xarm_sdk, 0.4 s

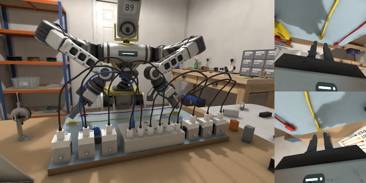R 421 -277 64, 5 -64 -77, 100 7 1, 22. L 388 188 65, -5 64 -76, -100 -7 0, 22. Base. Camera 1002 -168 285, -94 25 -22, 25 97 3
right.set_servo_cartesian([420.8, -276.9, 63.7, 179.5, 39.9, 93.4])
right.set_gripper_position(168)
left.set_servo_cartesian([388.0, 188.5, 65.3, 179.7, 40.1, -86.0])
left.set_gripper_position(168)
base.move(0.0, 0.0, 0.0)

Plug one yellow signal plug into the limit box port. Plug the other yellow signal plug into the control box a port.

right.set_servo_cartesian([421.6, -276.5, 39.4, 179.4, 39.8, 93.3])
left.set_servo_cartesian([389.1, 187.9, 39.5, 180.3, 40.2, -85.6])
